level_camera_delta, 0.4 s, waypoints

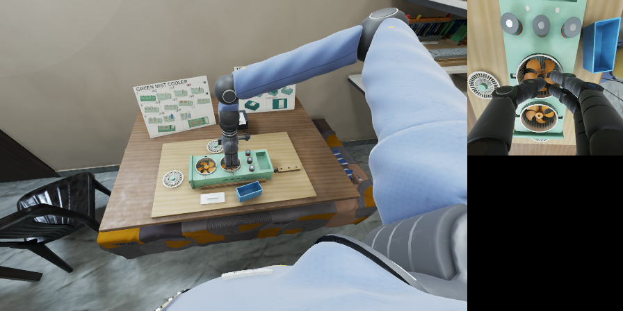R -16 662 522, 0 100 0, 12 0 -99, 7, tips 0 -11 176, 15 18 178, -15 19 178. Base. Head -18 50. Camera 1587, 0 77 64, 100 0 0

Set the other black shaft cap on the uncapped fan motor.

R518486501500499500536t500476482i500510482m500510482 B500500500 E499500
